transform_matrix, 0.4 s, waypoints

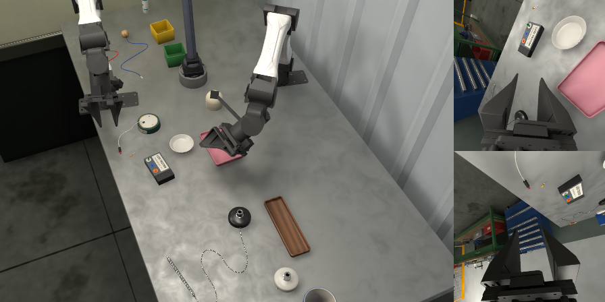R 266 -294 116, 68 -6 -73, 19 98 9, 45. L 397 -20 115, 11 -72 -69, -46 58 -68, 42. Camera 1338 -166 1249, -62 14 -78, 20 98 1
right matrix: -0.707 0.191 0.681 0.266 0.202 0.977 -0.064 -0.294 -0.678 0.093 -0.729 0.116; gripper: 0.045
left matrix: -0.881 -0.460 0.109 0.397 -0.390 0.577 -0.718 -0.020 0.267 -0.675 -0.688 0.115; gripper: 0.042

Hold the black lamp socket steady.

right matrix: -0.658 0.129 0.742 0.268 0.121 0.991 -0.064 -0.274 -0.743 0.048 -0.668 0.086; gripper: 0.024
left matrix: -0.992 -0.095 -0.081 0.402 0.006 0.613 -0.790 -0.152 0.125 -0.784 -0.607 0.102; gripper: 0.020
